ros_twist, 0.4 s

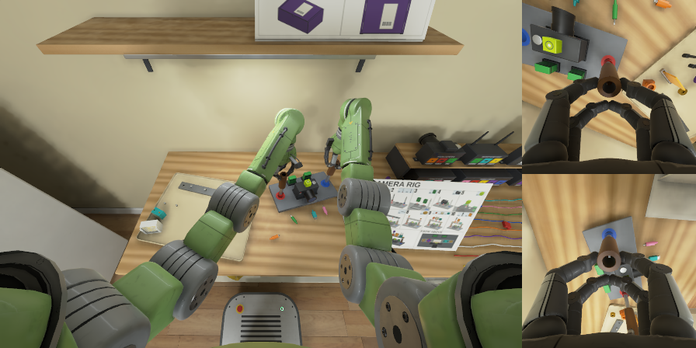R 636 -305 1023, 0 1 -100, -100 -4 0, 24, tips 19 -19 146, 18 20 146, -18 6 141, -18 -6 142. L 580 -84 1022, -1 1 -100, -53 85 2, 24, tips 19 20 146, 18 -20 146, -18 -6 142, -18 6 142. Base. Head 0 52. Camera 111 -2 1621, 61 0 -79, 0 -100 0

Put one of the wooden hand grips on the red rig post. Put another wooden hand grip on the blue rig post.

right_twist: {linear: {x: -0.001, y: 0.002, z: -0.126}, angular: {x: 0.00, y: 0.00, z: 0.00}}
right_gripper: {position: 0.009}
right_thumb: {thumb_x: 0.000, thumb_y: 0.000, thumb_z: 0.000}
right_index: {index_x: 0.000, index_y: 0.000, index_z: 0.000}
right_middle: {middle_x: 0.000, middle_y: 0.000, middle_z: 0.000}
right_ring: {ring_x: 0.000, ring_y: 0.000, ring_z: 0.000}
left_twist: {linear: {x: 0.002, y: 0.000, z: -0.126}, angular: {x: 0.00, y: 0.00, z: 0.00}}
left_gripper: {position: 0.009}
left_thumb: {thumb_x: 0.000, thumb_y: 0.000, thumb_z: 0.000}
left_index: {index_x: 0.000, index_y: 0.000, index_z: 0.000}
left_middle: {middle_x: 0.000, middle_y: 0.000, middle_z: 0.000}
left_ring: {ring_x: 0.000, ring_y: 0.000, ring_z: 0.000}
cmd_vel: {linear: {x: 0.000, y: 0.000}, angular: {z: 0.000}}
head: {pan: 0.00, tilt: 0.00}
